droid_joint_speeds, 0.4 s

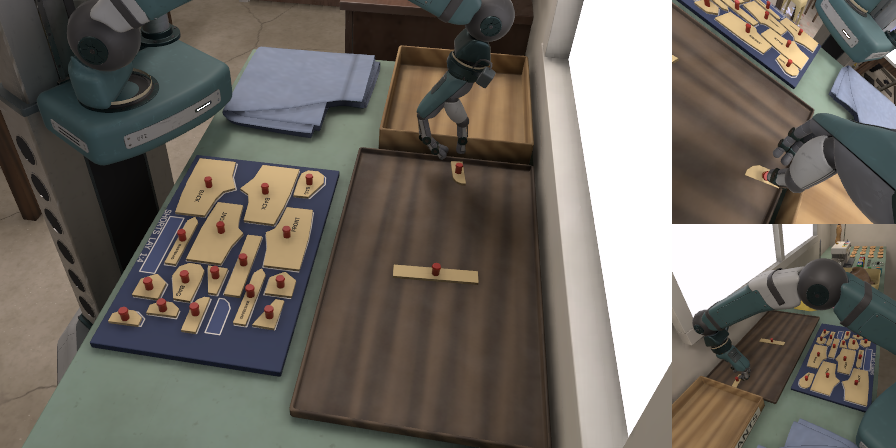R joints -37 51 67 78 -167, 541 338 63, 37 11 -92, -83 -40 -38, 16, tips 15 31 125, 24 63 125, 6 62 125. Torso joints 556. Base. Camera 1023 -493 738, -50 55 -67, 74 67 0

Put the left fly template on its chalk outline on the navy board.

[-0.03, 0.14, -0.25, 0.11, -0.05, 0.83, 0.000, 0.000, 0.000, 0.000, 0.000, 0.000, 0.000, 0.000, 0.000, 0.000, 0.000, 0.000, 0.000]
